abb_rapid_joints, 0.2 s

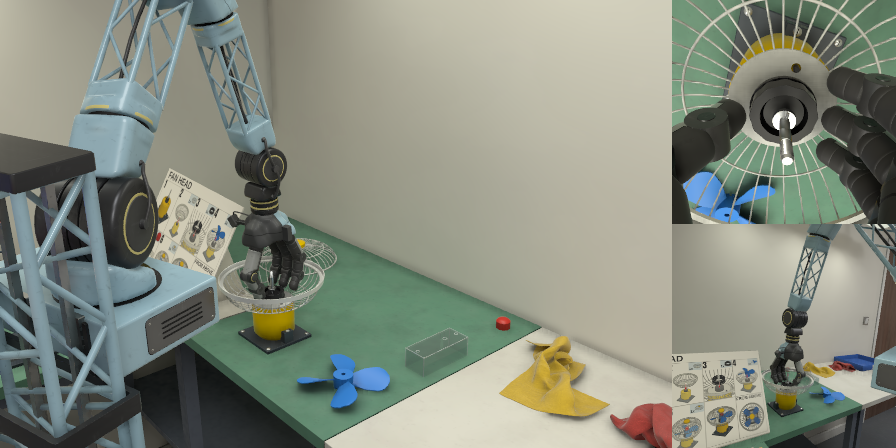R joints -21 34 -12 131 24 15 -11, 541 82 127, 4 -1 -100, 100 -2 4, 56, tips 0 -41 176, 30 38 178, 0 39 178, -30 38 178. Torso joints 605. Base. Camera -569 -858 807, 77 53 -35, 56 -83 -2
MoveAbsJ [-20.5,34.2,-11.9,130.9,23.9,14.5,-11.0], vmax, fine, tool0;
g_MoveTo 56.0;
Set_thumb [0.0,-40.6,176.0];
Set_index [30.3,38.3,178.0];
Set_middle [0.0,38.8,178.2];
Set_ring [-30.3,38.4,177.9];
Set_torso [604.7];
Set_base [0.0,0.0,0.0];

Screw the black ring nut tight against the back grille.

MoveAbsJ [-14.1,33.7,-5.2,131.0,13.3,13.5,-27.2], vmax, fine, tool0;
g_MoveTo 56.4;
Set_thumb [0.0,-40.9,176.0];
Set_index [30.3,38.6,178.0];
Set_middle [0.0,38.4,178.1];
Set_ring [-30.3,38.0,177.5];
Set_base [0.1,0.0,0.0];
